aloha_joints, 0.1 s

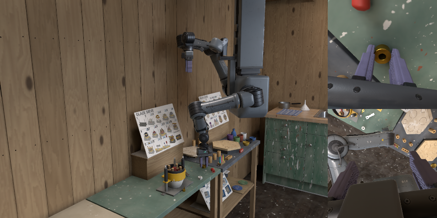R joints 157 -1 -141 69 80 104 -64, 392 5 693, 0 0 -100, 0 -100 0, 94. L joints 80 -2 -126 102 -57 -17 107, 286 -13 21, 0 0 -100, 100 10 0, 29. Torso joints 755. Base. Camera 632 1813 774, -4 -98 -18, -100 4 -2
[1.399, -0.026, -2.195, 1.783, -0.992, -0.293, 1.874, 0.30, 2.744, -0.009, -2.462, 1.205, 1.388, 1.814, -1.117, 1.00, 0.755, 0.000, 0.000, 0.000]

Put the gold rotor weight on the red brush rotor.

[1.416, -0.017, -2.181, 1.805, -1.006, -0.286, 1.884, 0.00, 2.744, -0.009, -2.462, 1.204, 1.388, 1.814, -1.117, 1.00, 0.755, 0.000, 0.000, 0.000]
